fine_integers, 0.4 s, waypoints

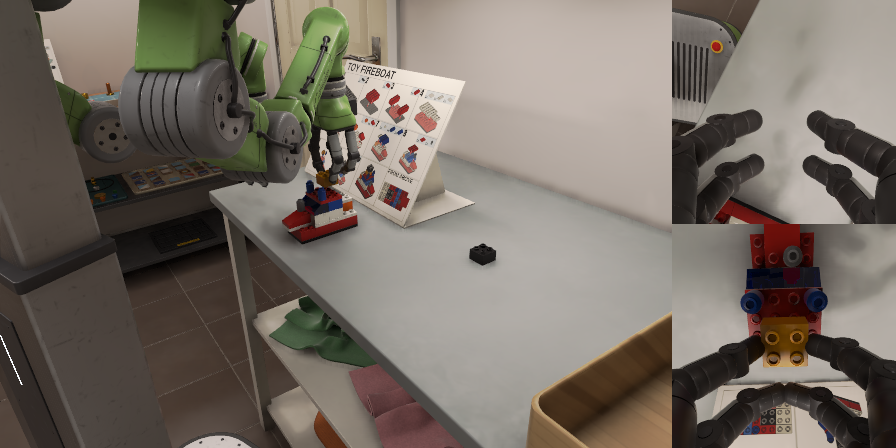R 424 -77 116, 1 1 -100, 37 93 1, 25, tips 18 -19 146, 18 22 146, -18 5 141, -18 -5 141. L 410 116 76, 0 0 -100, 99 17 0, 30, tips 19 23 146, 18 -23 146, -18 -22 146, -18 23 146. Base. Camera -314 -684 469, 69 58 -44, 61 -79 -7
42365,-7670,11629,5881,30820,125,2491,1814,-1936,14642,1842,2156,14647,-1842,527,14097,-1842,-504,14109,40961,11627,7577,20205,24043,7,3049,1878,2324,14641,1842,-2325,14622,-1842,-2245,14621,-1842,2265,14635,0,0,0

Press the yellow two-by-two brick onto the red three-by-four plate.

42141,-7558,10355,5877,30805,145,1033,1819,677,13465,1842,-1481,12868,-1842,-1296,13043,-1842,1282,13051,40963,11605,7581,20210,24046,17,3043,1812,2281,14641,1842,-2345,14634,-1842,-2201,14623,-1842,2198,14612,0,19,1
